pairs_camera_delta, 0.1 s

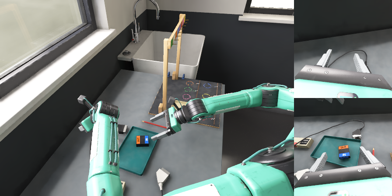R 31 138 878, -84 43 34, -2 -64 77, 100. L -252 110 842, -53 28 80, 64 -50 59, 68. Camera 1549, -4 -77 -64

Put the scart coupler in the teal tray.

R: position x=+17 y=-19 z=-16 rotation rx=-0.1 ry=-0.1 rz=-0.1 | L: position x=+0 y=+0 z=+0
